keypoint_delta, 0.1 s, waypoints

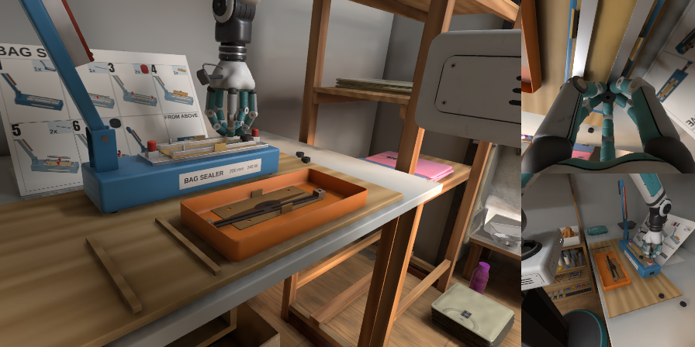R -59 153 724, 1 100 0, -10 0 99, 19, tips 0 -17 145, 17 -5 145, 10 14 145, -10 14 145, -17 -5 145. Base. Camera 264, 2 33 94, 100 -6 0

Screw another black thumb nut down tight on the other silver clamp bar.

R500498500488500515513501484t500508495i487504492m492491493r507490493l513501494 B500500500
